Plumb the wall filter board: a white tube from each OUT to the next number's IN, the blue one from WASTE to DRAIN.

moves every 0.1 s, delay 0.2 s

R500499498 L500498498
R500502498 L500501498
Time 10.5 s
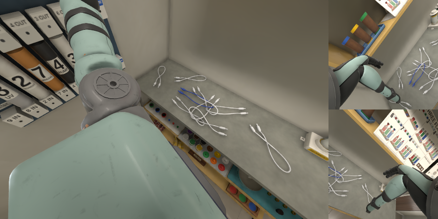C557 R581514297500600500580500560080t513490603i518589604m503590605e582479211 L516514369500600500420500440081t513510603i518411604m503411605e445521350 E554557

R500509498e501510501 L500509498e495505496
R500517498e501519502 L500517498e495512496
R500522498e501524502 L500521499e497520497
R500519499e501522501 L500519499e499520499
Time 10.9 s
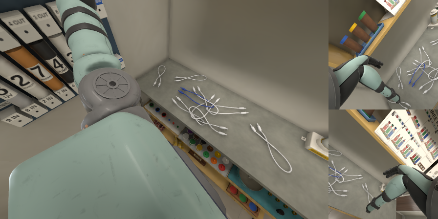C558 R581515297500600500580500560080t513490603i518589604m503590605e582478211 L516515369500600500420500440081t513510603i518411604m503411605e443519349 E554557

R500516498e500520501 L499515498e501520500
R499508497e499513500 L499508497e502514501
hold
hold
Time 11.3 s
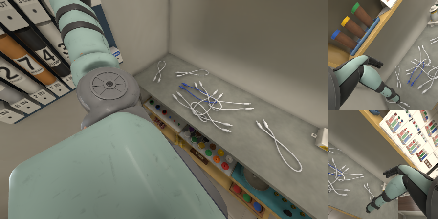C558 R580514296500600500580500560080t513490603i518589604m503590605e581477210 L515514368500600500420500440081t513510603i518411604m503411605e441517346 E554557

hold
hold
hold
R500499499
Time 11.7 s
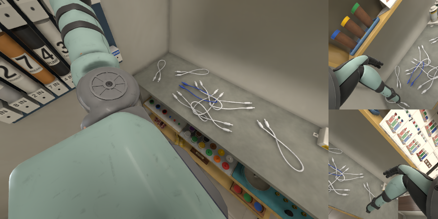C558 R579513296500600500580500560080t513490603i518589604m503590605e581478210 L514513367500600500420500440081t513510603i518411604m503411605e441518347 E554557

Ri498500500m500490501
Ri497500500m500463490
Ri496500500m501451470
Ri497500500m502462462
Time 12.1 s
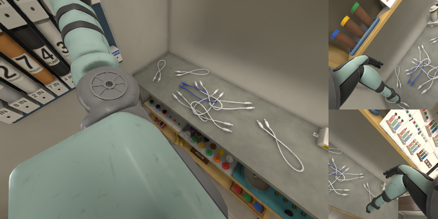C558 R579513296500600500580500560080t513490603i517589604m503584606e581478210 L515513367500600500420500440081t513510603i518411604m503411605e441518347 E554557

Rm502482470
Ri499500500m501495486
Rm500498494
Rm500500496
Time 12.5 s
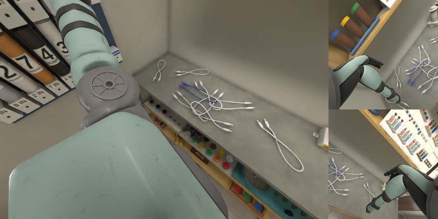C558 R579513296500600500580500560061t513490603i513589604m505537568e581478210 L514513367500600500420500440081t513510603i518411604m503411605e441518347 E554557

B500499502
B498494510
B495486523
B493479535
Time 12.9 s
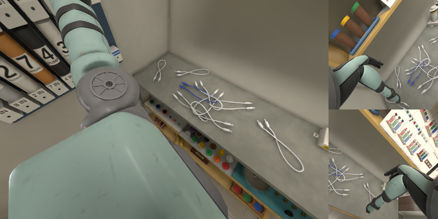C558 R579513296500600500580500560061t513489603i513589604m505537563e581478209 L514514367500600500420500440081t513510603i518411604m503411605e442518347 E554557

B492473546
B491467555
B490461563
B489458569
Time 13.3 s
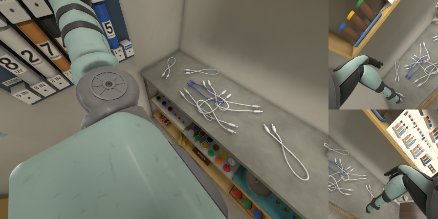C558 R579513295500600500580500560061t513489603i513589604m505537563e581478208 L515513366500600500420500440081t513510603i518411604m503411605e444518349 E554557

B488456573
B488455575
B488455574
B489457571
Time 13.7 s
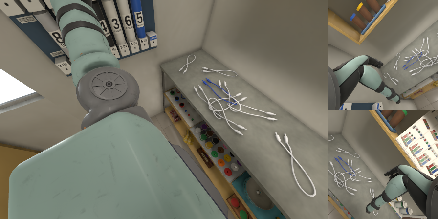C558 R580513296500600500580500560061t513489603i513589604m505537563e580478210 L515513367500600500420500440081t513510603i518411604m503411605e445518351 E554557

B489460567
B490464560
B491469551
B493476541
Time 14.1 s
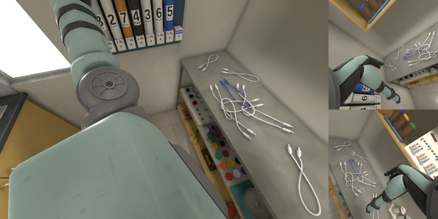C558 R579513296500600500580500560061t513489603i513589604m505537563e580478211 L515513367500600500420500440081t513510603i518411604m503411605e444518351 E554557

B495483530
B497490518
hold
hold
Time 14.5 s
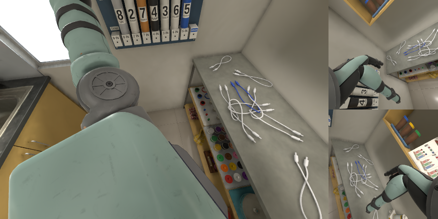C558 R579513296500600500580500560061t513489603i513589604m505537563e580478211 L514513368500600500420500440081t513510603i518411604m503411605e442518349 E554557

hold
hold
hold
hold
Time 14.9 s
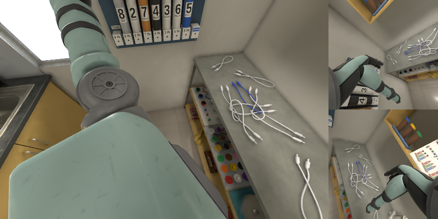C558 R579513296500600500580500560061t513489603i513589604m505537563e581478209 L515514368500600500420500440081t513510603i518411604m503411605e441518346 E554557

hold
hold
hold
R512517495501505500500t500501500i500499500 L507507493505510500500t500499500i500501500m500501500
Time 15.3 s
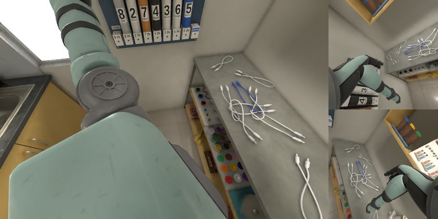C558 R579513296500600500580500560061t513489603i513589604m505537563e581478210 L515513367500600500420500440081t513510603i518411604m503411605e441518347 E554557

R526535490502510500500t500506501i500494501 L515514485509520500500t500494501i500506501m500507500
R531540487502511500500t500512501i500489501 L519515482510523499500t500489501i500511501m500512500
R532540487502511500500t500515501i500486501 L519515482510524499500t500485501i500514501m500512500
R530540488502511500500t500513500i500486500 L518516482510524499500t500487500i500512500m500512500
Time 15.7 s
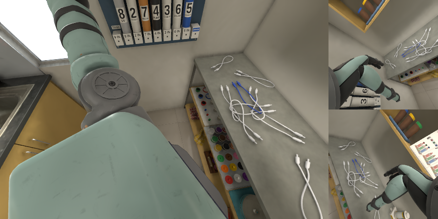C558 R587524294500600502586499552055t513493604i513585605m505537563e586481208 L519518364501600508410504457079t513507604i518415605m503415605e440519346 E554557

R528540489502511500500t500512500i500487500 L517517483510523499500t500489500i500511500m500512500
R528540489502511500500t500513500i500488500 L516517484510523499500t500488500i500511500m500512500
R529540489502511500500t500513500i500488500 L516517485510524499500t500487500i500512500m500512500
R530540489502511500500i500495500 L517516484510524500500t500495500i500503500m500502500
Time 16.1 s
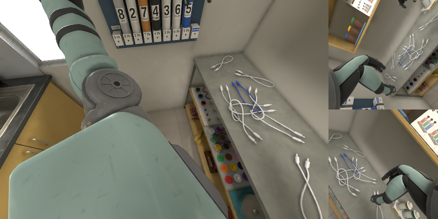C558 R600542289500600505593498536030t513509605i513567605m505537563e594487206 L527526358507597523401509493048t513491605i518431606m504430605e436519345 E554557

R530540488502511500500t500502500i500496500 L517516483510523500500t502478495i500514497m500507498
R530540488502511500500t500503500 L517517484510523499500t500498500i500504500m500504500
R530540488502512500500t501511497i501487497m500500499 L517517484510523499500t500491498i500508498m500505499
R529540489502512499500t500501500i500499500 L516516484510523499500t502478490i499517494m500511497
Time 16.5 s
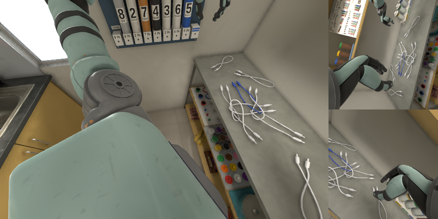C558 R613561285501600508598498520016t513519605i513559605m505537563e601495206 L535534352518592534405508530021t514475603i518443605m504439605e438521346 E554557

R529540489502511499500t500511497i501489497m500500499 L516516485510523499500t499504501i500497501m500501501
R529540489502511500500t499496501i499505501m500500501 L516517485510523500500
R529540489502511500500m500500501 L517517484511524500500m500495502
R529540488502511500500 L517517485511524499500
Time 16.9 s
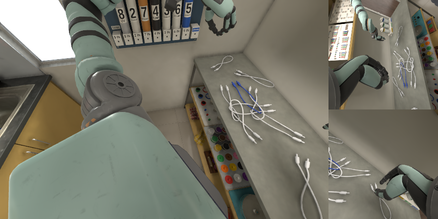C558 R627580281502599510600497502004t513527603i514551604m505537562e607505207 L543542346532586539422501562008t513468602i517449604m504445604e443527351 E554557

R530540488502511500500 L516517485510523499500i500499500
R529539489503511499500 L516517485510523500500
R529539489503511499500 L516517485510523500500
R529540489502511500500 L516517485510523500500
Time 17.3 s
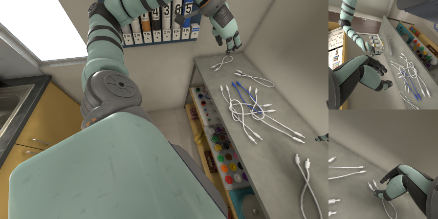C558 R640598277504599512599498485013t512521604i513557605m505537563e612517209 L551550340547580538449490585024t512479604i518442606m503442605e453536356 E554557

R529540489502511500500 L516516486510523499500
R529539489503511499500 L517516486510523499500
R528539489502511499500 L516517486511522500500
R526535490502510500500 L514515487510520500500
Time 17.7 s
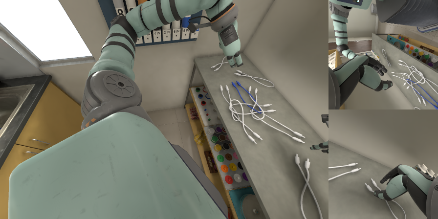C558 R655619272506599515594499465013t512521604i513557605m505537563e616536212 L560559333561573529487473595025t512479605i518442606m503442605e468547359 E554557

R522529492502508499500 L512512489508517499500
R515520494502506499500 L508507492505512499500
R508510497 L503503495503507500500
R503503499501501499500 L500501497
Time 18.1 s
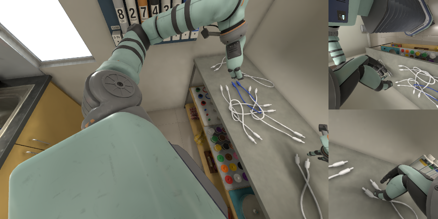C558 R664632269508598516589500455013t512521604i513557605m505537563e615547214 L565565329568570522509462592025t512479605i518442606m503442605e476551359 E554557

L500500498500501500500
R499498499500500500500
hold
hold
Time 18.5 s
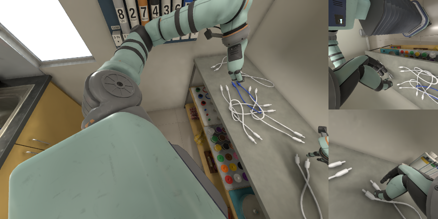C558 R666634268509598516588500453013t512521604i513557605m505537563e615551215 L566566328569570519514461591025t512479605i518442606m503442605e478552359 E554557

hold
L499498499
L498497499
R499497498 L498497498
hold
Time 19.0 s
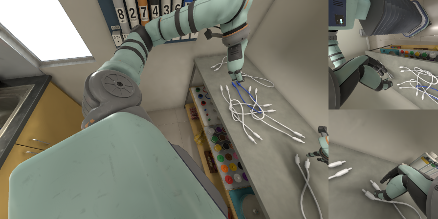C558 R666634268509598516588500453013t512521604i513557605m505537563e614551215 L566566328569570519514461591025t512479605i518442606m503442605e478552359 E554557

hold
R499498499
L499498499
R498506499
R498525500
R498536500
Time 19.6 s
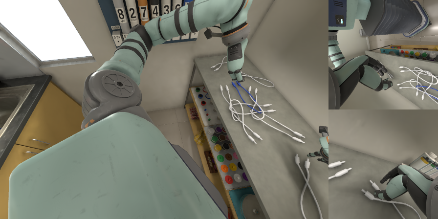C558 R666634268509598516588500453013t512521604i513557605m505537563e615550215 L566565328569570519514461591025t512479605i518442606m503442605e478552359 E554557

R498533500
R499525499
R499516498
R498508499
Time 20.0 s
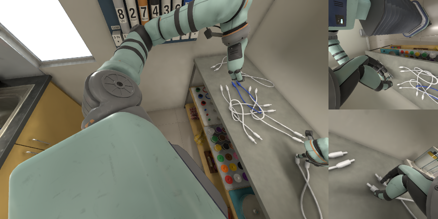C558 R666647269508598516588500453013t512521604i513557605m505537563e611561219 L566565328569570519514461591025t512479605i518442606m503442605e478552359 E554557

R499503499
R499500499
hold
Rt500505500i500497500
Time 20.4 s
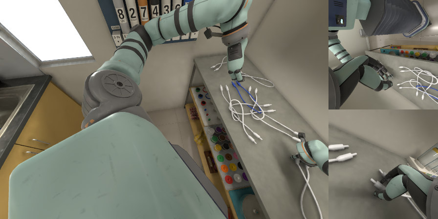C558 R666653269509598516588500453013t512521604i513557605m505537563e609566220 L566565328569570519514461591025t512479605i518442606m503442605e478552359 E554557

Ri500496500
Rt500505500
Rt500505500i500496500
Rt500504500i500496500
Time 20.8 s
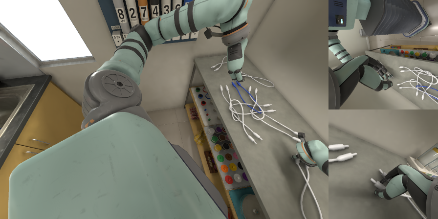C558 R666653269509598516588500453008t513524604i513554605m505537563e610566220 L566565328569570519514461591025t512479605i518442606m503442605e478552359 E554557

Rt500505500i500496500
Rt500503499i500498499
Rt501513496i502489496m500500498
Rt502522491i504480491m500500497
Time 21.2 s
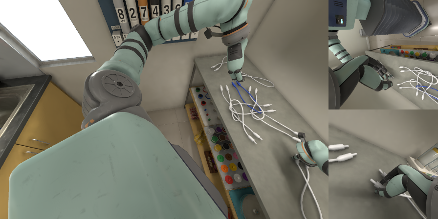C558 R666653269509598516588500453005t513527605i513552606m505537563e610566220 L566565328569570519514461591025t512479605i518442606m503442605e478552359 E554557

Rt503526488i505476489
Rt503523490i504478490m500500497
Rt502516494i503485494m500500497
Rt501510497i502489497
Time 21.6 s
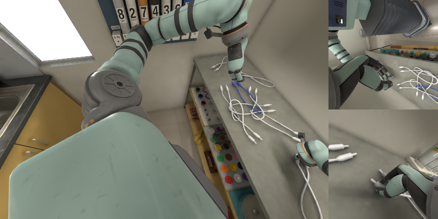C558 R666653269509598516588500453001t513529604i513550605m505537560e609566220 L566565328569570519514461591025t512479605i518442606m503442605e478552359 E554557

Rm500500497
hold
R499496499i501488496m500500497
R499490499
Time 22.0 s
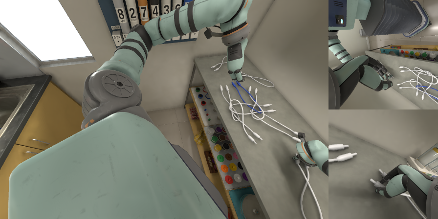C558 R666653269509598516588500453002t513529604i514551605m505537557e609566220 L566565328569570519514461591025t512479605i518442606m503442605e478552359 E554557

R499480499
R499468498i502489496m500501498
R499460499t502513496i502488496
R497457501t502515494i503485494
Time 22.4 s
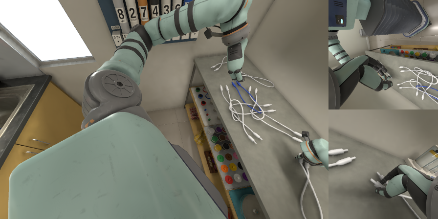C558 R665647269509598516588500453003t513528604i513551605m506537554e611562219 L566565328569570519514461591025t512479605i518442606m503442605e478552359 E554557

R495455503500501500500t502518493i503483493
R492453507500502500500t502521491i503481491
R488451510500502501500t503523490i504478490
R486450512500502501500t503525489i502476488
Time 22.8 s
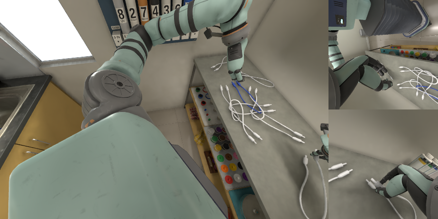C558 R664628270510598517588500452003t513529604i514550605m506538553e615547215 L566565328569570519514461591025t512479605i518442606m503442605e478552359 E554557

R484451514499503500500t505524489e495474506
R484452513499503500500e493474507
R485452513500503500500t507525489e492474508
R485452513500503500500e490474509
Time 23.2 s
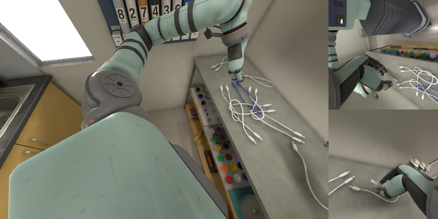C558 R658607276510598516586500449002t511529604i514550605m506538553e614533216 L566566328569570519514461591025t512479605i518442606m503442605e478552359 E554557

R484452513500503501500
R484453513
R486455512500502500500
R488460510
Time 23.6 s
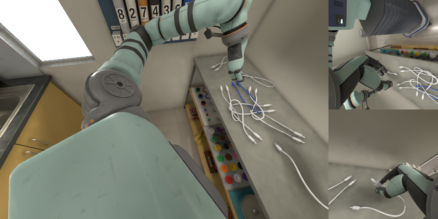C558 R651586282510598516584500445002t513529604i514550605m506538553e610520219 L566565328569570519514461591025t512479605i518442606m503442605e478552359 E554557

R490463508500502500500
R493464506
R495464503500501500500
R496463501
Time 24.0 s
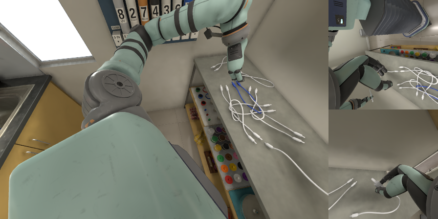C558 R647569287511598516582500443002t513529604i514550605m506538553e604510222 L566565328569570519514461591025t512479605i518442606m503442605e478552359 E554557

R497464500
R499466499
R500469498
R500470498
